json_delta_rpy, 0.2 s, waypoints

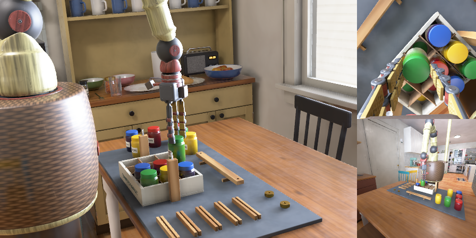R 453 114 180, 0 0 -100, -56 -83 0, 49. Camera 224 -1235 608, 17 95 -26, 98 -20 -7

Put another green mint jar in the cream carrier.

{"arm": {"position": {"x": 1.6, "y": -12.6, "z": -10.0}, "rotation": {"roll": -0.5, "pitch": -0.4, "yaw": 0.0}, "grip": 0.35}}
